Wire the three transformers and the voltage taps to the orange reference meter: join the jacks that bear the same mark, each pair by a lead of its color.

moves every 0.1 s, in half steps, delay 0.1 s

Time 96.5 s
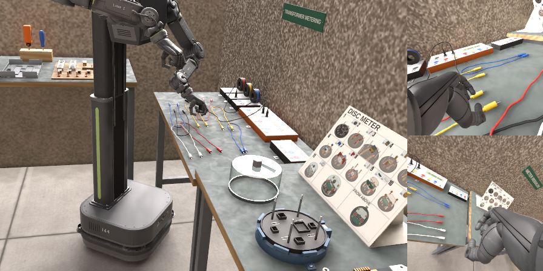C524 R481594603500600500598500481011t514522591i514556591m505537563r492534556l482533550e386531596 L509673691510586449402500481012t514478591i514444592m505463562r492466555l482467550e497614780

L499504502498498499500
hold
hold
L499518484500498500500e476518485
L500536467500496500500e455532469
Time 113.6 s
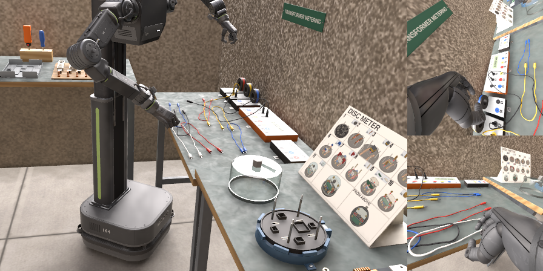C524 R481665644523585548590500456012t514522591i514556591m505537563r492534556l482533550e401584596 L542595768500600500413500549011t515477591i514444592m505463563r491466555l482467550e476523830

B500500535
B500500543
B500500549
B500500555
B500500561
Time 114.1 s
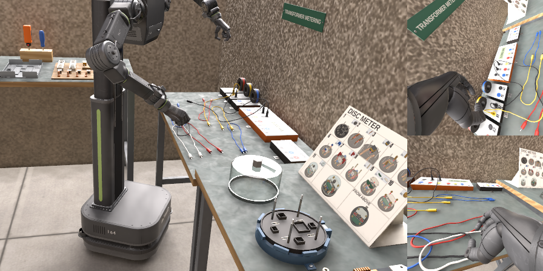C524 R491665654516585551595500470012t514522591i514556591m505537563r492534556l482533550e419584594 L533595785500600500406500535011t515477591i514444592m505463563r491466556l482467550e460523837

B500500567
B500500571
B500499575
B500499578
B500500581
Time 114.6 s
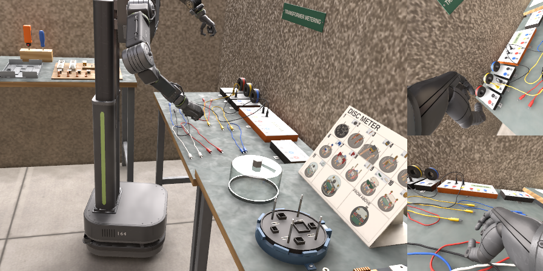C524 R505665674503585553600500495012t514522591i514556591m505537563r492534556l482533550e449584598 L512595812500600500401500510011t515477591i514444592m505463563r491466556l482467550e429522843

B500500583
B500500586
B500500587
B500500587
B500500586
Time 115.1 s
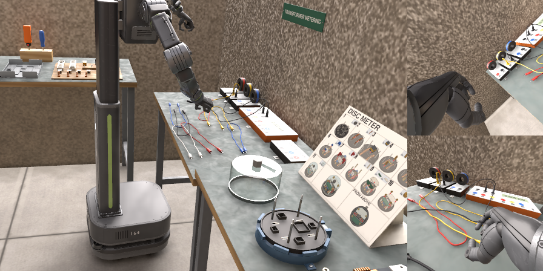C524 R515665702486585551597500526012t514522591i514556591m505537563r492534556l482533550e485584612 L479595836500600500402500479011t515477591i514444592m505463563r491466556l482467550e391523840

B500500585
B500500584
B500499582
B500500579
B500500575
